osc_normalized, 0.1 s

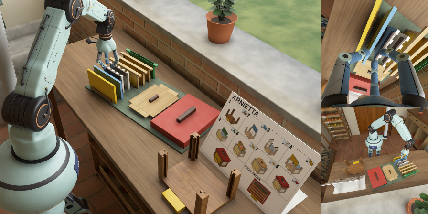R 355 458 182, -3 0 -100, 91 41 -3, 28, tips 0 -22 147, 19 11 147, -19 11 147. Base. Camera 102 -924 1131, 27 70 -66, 93 -36 0

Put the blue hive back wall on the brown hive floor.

[-0.006, 0.005, -0.035, -0.013, -0.006, 0.010, 0.61, 0.000, 0.000, 0.000, 0.000, 0.000, 0.000, 0.000, 0.000, 0.000, 0.000, 0.000, 0.000]
